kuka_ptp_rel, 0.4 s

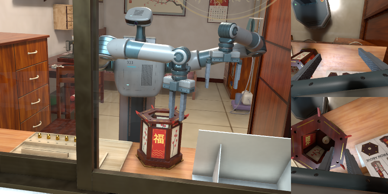R joints 108 -7 -100 63 -68 88 -71, 636 144 224, 0 0 -100, 66 75 0, 37. L joints 132 64 -105 116 -64 103 -128, 463 379 322, 0 0 -100, 0 100 0, 128. Torso joints 641. Base. Camera 1818 -69 655, -96 6 -28, 5 100 4

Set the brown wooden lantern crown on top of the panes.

R: PTP_REL {A1 -0.37, A2 -0.36, A3 -0.43, A4 -0.33, A5 -0.29, A6 0.09, A7 -0.10}
R: GRIP(0.0)
